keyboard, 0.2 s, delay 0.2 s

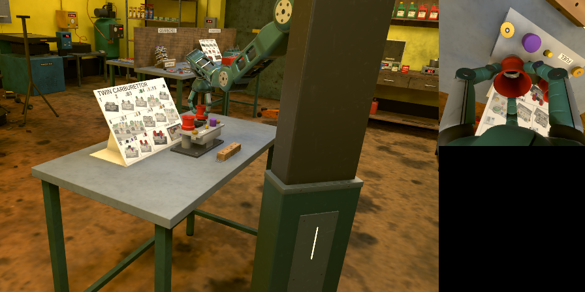R -49 397 1503, 0 100 0, -50 0 -87, 45, tips 0 -30 152, 28 16 152, -27 15 152. Base. Camera 545, 2 35 94, 100 -7 0

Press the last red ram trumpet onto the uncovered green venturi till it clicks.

> f3 x15
